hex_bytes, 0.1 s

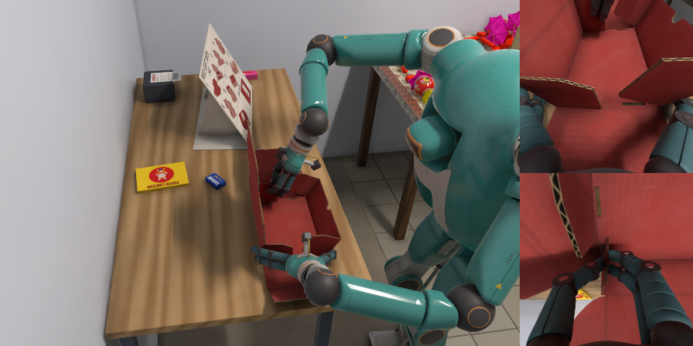R 35 861 1014, -43 90 -3, 13 3 -99, 0, tips 0 -8 145, 12 9 147, -12 6 146. L 82 892 807, -17 50 85, 98 12 13, 126, tips 0 96 130, 12 -103 128, -12 -90 136. Base. Camera 915, 0 62 78, 100 0 0

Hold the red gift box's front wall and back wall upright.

800800800800800800FFF8008008008007F47F480080F8008187F67ED7DF8107C20008007B482E80082182080082D81F800800800
